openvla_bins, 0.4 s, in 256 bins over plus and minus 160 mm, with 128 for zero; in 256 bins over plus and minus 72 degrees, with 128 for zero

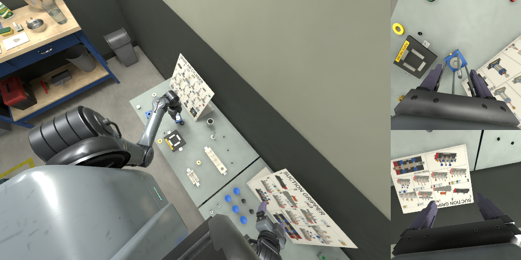R 342 378 580, 57 -17 81, -60 -76 25, 94. L -134 -114 936, 0 32 95, 39 -87 30, 65. Base. Head 53 71. Camera 985, 0 -32 -95

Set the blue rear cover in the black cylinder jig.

128 128 128 128 128 128 255 128 128 128 128 128 128 149 125 60 140 128 128
